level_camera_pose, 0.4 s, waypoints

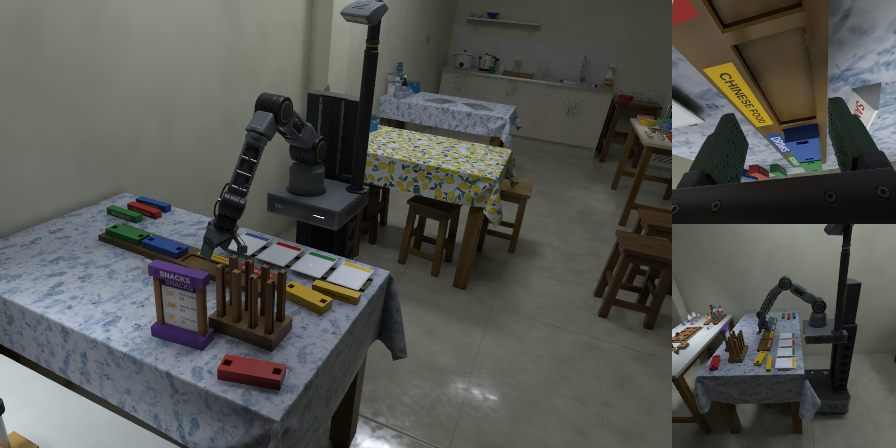R -331 754 1356, -34 92 17, -47 -1 -88, 71. Base. Camera 839, 3 42 91, 100 -8 0
R417689589466592517453499412071 B500500500

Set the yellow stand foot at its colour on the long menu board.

R453689573483598510448500415071
